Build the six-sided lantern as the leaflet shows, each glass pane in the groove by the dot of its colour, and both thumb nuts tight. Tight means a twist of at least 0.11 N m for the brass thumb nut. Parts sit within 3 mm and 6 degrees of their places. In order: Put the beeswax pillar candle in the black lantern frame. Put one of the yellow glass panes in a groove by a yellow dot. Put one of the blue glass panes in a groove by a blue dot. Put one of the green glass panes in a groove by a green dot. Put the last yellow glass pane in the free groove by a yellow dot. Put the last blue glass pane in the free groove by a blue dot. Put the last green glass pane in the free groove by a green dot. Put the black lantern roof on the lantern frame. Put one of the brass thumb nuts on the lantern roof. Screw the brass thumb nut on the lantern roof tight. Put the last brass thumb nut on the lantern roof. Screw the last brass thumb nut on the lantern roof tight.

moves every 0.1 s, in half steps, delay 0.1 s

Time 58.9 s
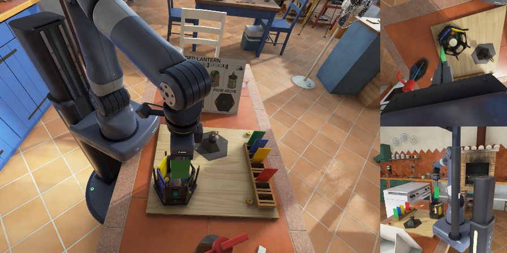C549 R500606312501600500495500600002e444525371

R495512497
hold
hold
hold
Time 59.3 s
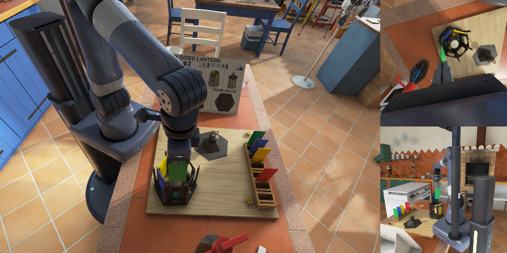C549 R499608311500600500495500600002e444525370

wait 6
R500500500
hold
hold
hold
R502514501500500508500
R505528503500498516500
R507534504498498519500
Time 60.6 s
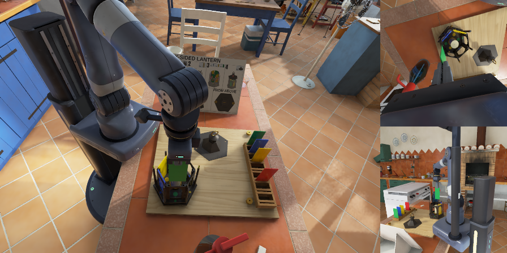C549 R499610312498600500495500600002e445525370

R507530502498500517500
R504524501
R502518500
R500510498500500500500
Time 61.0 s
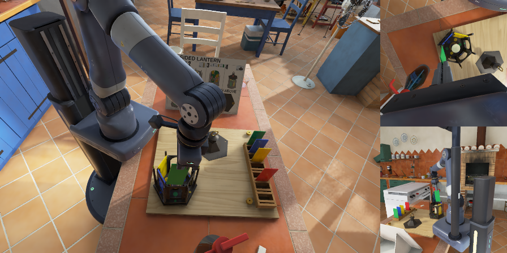C549 R501616312487599499495500600002e451526365

R501502496
R508498498
R513500501
R502502500500500492500
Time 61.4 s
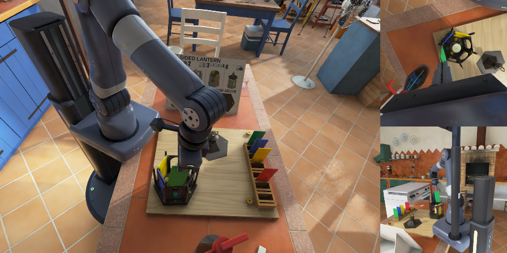C549 R502618311486599499495500600002e453527364

R487502499501500485500
R481500498501500479500
R481502498502500481500
R487506499
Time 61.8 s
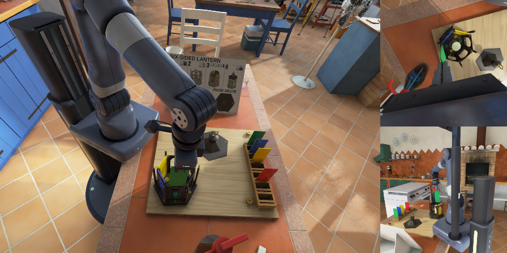C549 R500618311495600499495500600002e449526366

R494506501
R497506503500500500500
hold
hold
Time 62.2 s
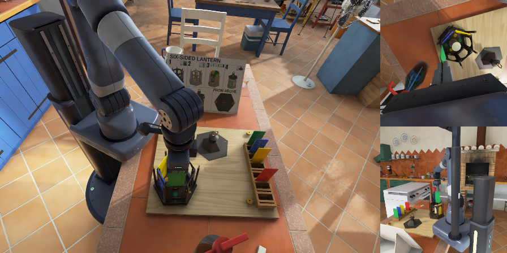C549 R499620312500600500495500600002e447525368

hold
R500514500
R500534500
R498556500
